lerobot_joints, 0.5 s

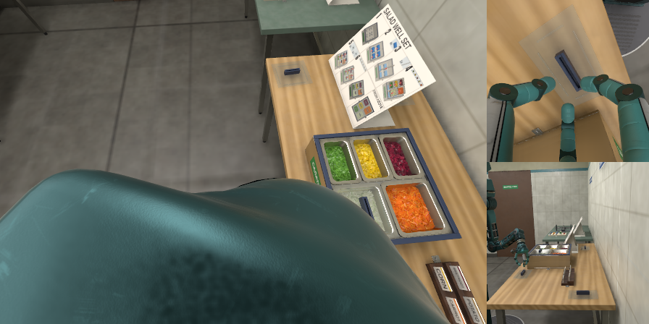R joints 70 -3 127 -27 -93 -143, 137 -300 87, 1 0 -100, 44 90 0, 37, tips 0 -27 152, 23 13 152, -23 13 152. Torso joints 710. Base. Camera 82 29 782, 35 20 -91, 49 -87 0
{"j1.pos": 69.9, "j2.pos": -3.4, "j3.pos": 127.1, "j4.pos": -27.4, "j5.pos": -93.2, "j6.pos": -142.8, "grip.pos": 25, "thumb_x.pos": 0.0, "thumb_y.pos": -26.9, "thumb_z.pos": 152.2, "index_x.pos": 23.3, "index_y.pos": 13.4, "index_z.pos": 152.1, "middle_x.pos": -23.1, "middle_y.pos": 13.3, "middle_z.pos": 152.2, "t1.pos": 710.1, "forward.pos": 0.0, "left.pos": 0.0, "turn_left.pos": 0.0}

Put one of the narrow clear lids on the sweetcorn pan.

{"j1.pos": 69.5, "j2.pos": -6.4, "j3.pos": 119.1, "j4.pos": -28.2, "j5.pos": -83.5, "j6.pos": -137.6, "grip.pos": 25, "thumb_x.pos": 0.0, "thumb_y.pos": -26.5, "thumb_z.pos": 152.3, "index_x.pos": 23.4, "index_y.pos": 13.8, "index_z.pos": 152.2, "middle_x.pos": -22.7, "middle_y.pos": 13.2, "middle_z.pos": 151.9, "t1.pos": 710.1, "forward.pos": 0.3, "left.pos": 0.0, "turn_left.pos": 0.0}
